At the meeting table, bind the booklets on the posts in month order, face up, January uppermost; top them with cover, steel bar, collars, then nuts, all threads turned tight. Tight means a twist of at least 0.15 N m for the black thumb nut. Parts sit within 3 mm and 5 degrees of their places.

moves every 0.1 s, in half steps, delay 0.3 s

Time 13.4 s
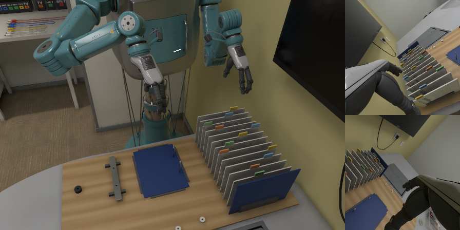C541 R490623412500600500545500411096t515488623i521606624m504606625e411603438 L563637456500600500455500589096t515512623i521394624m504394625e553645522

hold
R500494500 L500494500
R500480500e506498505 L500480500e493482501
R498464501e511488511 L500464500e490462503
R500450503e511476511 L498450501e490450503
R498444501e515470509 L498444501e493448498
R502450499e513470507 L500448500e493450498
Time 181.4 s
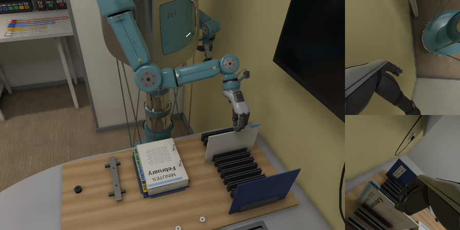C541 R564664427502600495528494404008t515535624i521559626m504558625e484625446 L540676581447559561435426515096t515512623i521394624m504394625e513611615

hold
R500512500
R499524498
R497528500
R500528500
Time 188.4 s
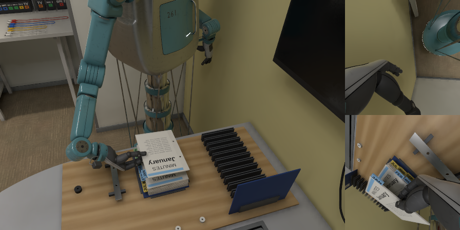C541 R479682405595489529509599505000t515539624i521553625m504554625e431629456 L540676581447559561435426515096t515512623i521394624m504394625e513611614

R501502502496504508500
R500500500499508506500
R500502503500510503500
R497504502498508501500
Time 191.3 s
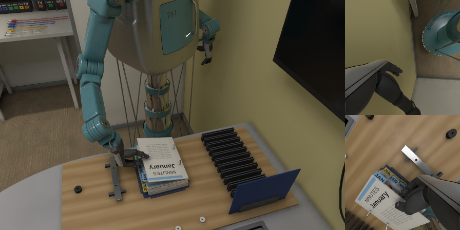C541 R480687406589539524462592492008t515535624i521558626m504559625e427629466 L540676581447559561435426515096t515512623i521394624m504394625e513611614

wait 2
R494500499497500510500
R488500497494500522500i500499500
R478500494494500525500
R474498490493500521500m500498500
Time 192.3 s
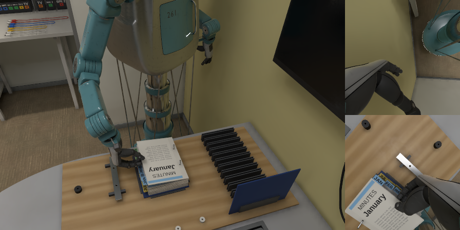C541 R475687404581554522447584488009t515535624i521559625m504560625e425628466 L540676581447559561435426515096t515512623i521394624m504394625e513611614

R599454449476462518500t499493502i500505502m500501501
R602452452476462518500i500504501
R601450455475462517500
R600450456473462518500
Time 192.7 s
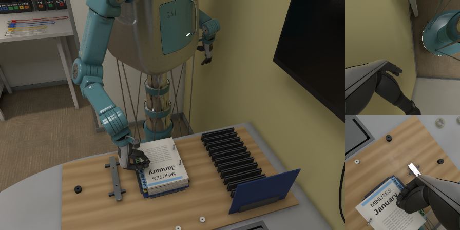C541 R485681396569566529442575468000t516541623i521555625m504557625e428628456 L540676581447559561435426515096t515512623i521394624m504394625e513611614

R601452457473462518500
R601452460473462518500
R602454462473462518500
R603458463471464518500
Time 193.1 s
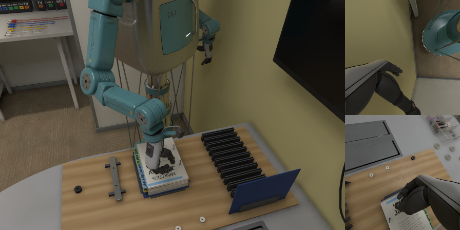C541 R505671386550580532446558439007t515536624i521558625m504558625e441627440 L540676581447559561435426515096t515512623i521394624m504394625e513611614

R606462466471464518500
R606466471469462516500
R607470475471460515500
R608476480470460513500
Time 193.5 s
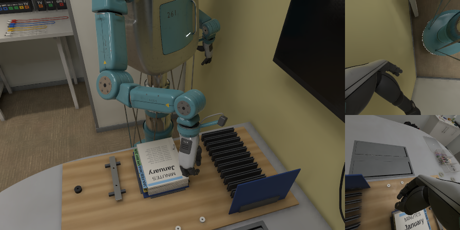C541 R526662378530592525459537416008t515536624i521558625m504558625e458621427 L540676581447559561435426515096t515512623i521394624m504394625e513611614

R609482484467460513500
R608488490466460511500
R606494496467460510500
R601500503466460508500
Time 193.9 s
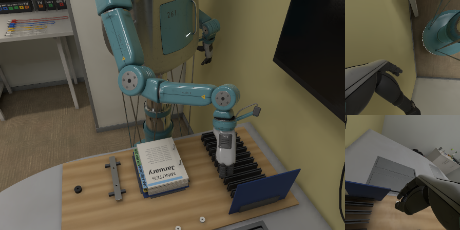C541 R548656372514598511483513402008t515536624i521558625m504558625e477613422 L540676581447559561435426515096t515512623i521394624m504394625e513611614

R592508507469462506500
R580514512472466504500
R557520512480476500500
R535522509489484499500
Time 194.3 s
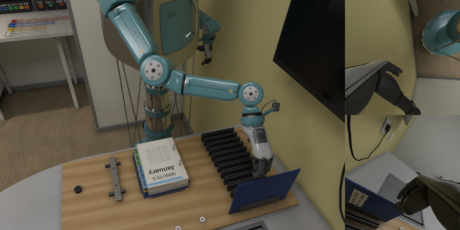C541 R570655371505599489512489401008t515536624i521558625m504558625e493606425 L540676581447559561435426515096t515512623i521394624m504394625e513611614

R515516506494492499500
hold
hold
hold
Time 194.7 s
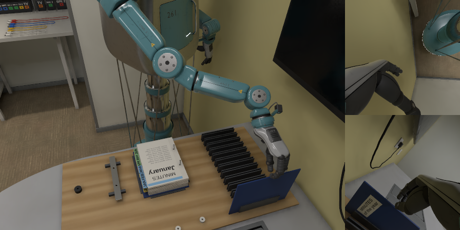C541 R580658372506597478527477406008t515536624i521558625m504558625e502603429 L541676581447559561435426515096t515512623i521394624m504394625e513611614

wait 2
R499514498
R499528498
R500532500
R501530502
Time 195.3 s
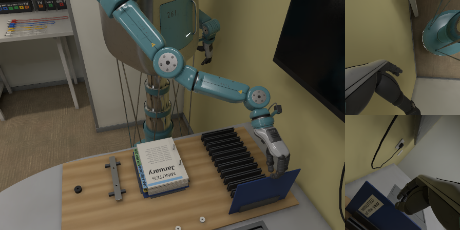C541 R580659372507597477528476407008t515536624i521558625m504558625e502603430 L540676581447559561435426515096t515512623i521394624m504394625e513611614

R500528500
R500524500
R500514500
hold
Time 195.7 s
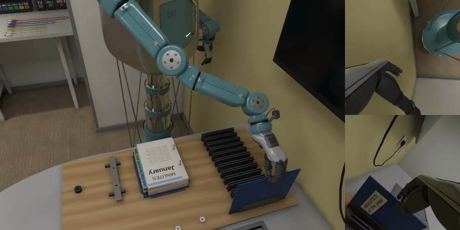C541 R580664372507597477528476407008t515536624i521558625m504558625e505601432 L540676581447559561435426515096t515512623i521394624m504394625e513611614

hold
Rt500503500i500498500m500497500
Rt500505500i500495500m500495500
Rm500495500
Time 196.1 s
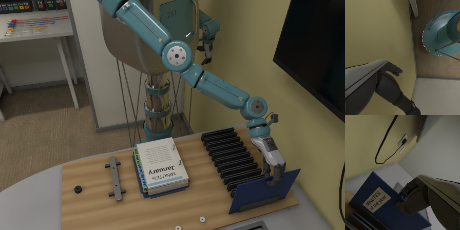C541 R580668372507597477528476407008t515536624i521558625m504558625e508599434 L541676581447559561435426515096t515512623i521394624m504394625e513611614

Rt500505500i500495500m500495500
Rt501503499i500498499m500498499
Rt501510497i499495498m500497498
Rt502515494i499492496m500496497
R500502500t502516493i499491496m501495497
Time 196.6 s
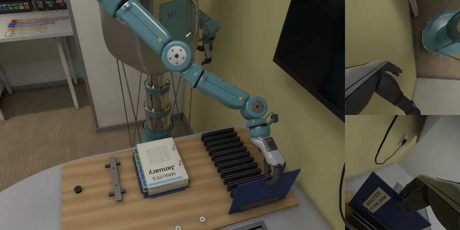C541 R580668372507597477528476407001t515538625i521555626m504554626e508599434 L540676581447559561435426515096t515512623i521394624m504394625e513611614

R500498500t502516494i499490496m501493497
R500488500
R500476500503500500500
R500466497514500505500
R501464494523500507500
